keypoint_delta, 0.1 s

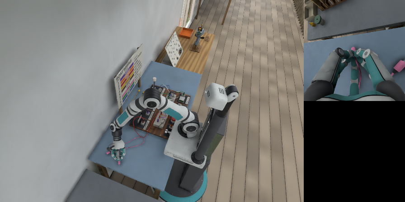R -192 1359 598, 8 78 -62, -9 63 77, 8, tips 0 -12 146, 10 -4 146, 7 9 146, -7 9 146, -10 -4 146. Base. Camera 2196, 3 76 65, 100 -4 0

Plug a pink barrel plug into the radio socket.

R500500500499505506501495494t500504498i494502496m496495496r505494496l504502498 B500500500
